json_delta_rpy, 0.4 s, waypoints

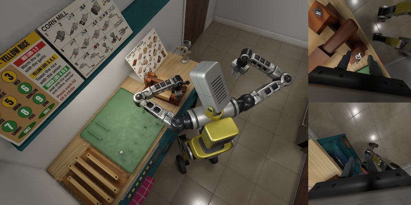R 311 -330 217, 0 1 -100, -91 -42 0, 34. L 343 115 112, 0 0 -100, -99 12 0, 50. Base. Camera -319 384 1279, 50 -6 -87, -28 -95 -9

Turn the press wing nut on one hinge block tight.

{"right": {"position": {"x": -0.2, "y": 0.2, "z": 0.3}}, "left": {"position": {"x": -24.3, "y": -22.3, "z": 0.9}, "rotation": {"roll": 0.0, "pitch": -0.1, "yaw": 4.2}}, "base": {"forward": -0.1, "left": 0.0, "turn_left": 0.0}}
